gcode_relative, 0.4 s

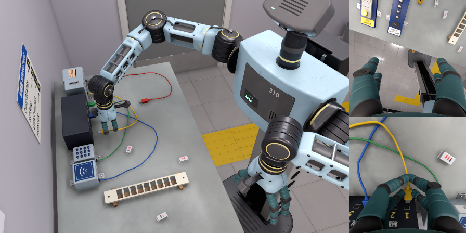R 500 -386 51, 2 -1 -100, 26 96 -1, 0, tips 19 -2 130, 19 6 132, -19 14 131, -19 -12 130. L 345 223 294, 0 0 -100, 0 -100 0, 112, tips 19 66 131, 19 -66 131, -19 -66 131, -19 66 131. Base. Camera 722 420 983, -37 -57 -74, -83 55 0

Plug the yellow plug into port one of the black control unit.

T1 G91 G1 X3.3 Y-1.9 Z-0.7 A0.0 B0.0 C0.0 S0.2
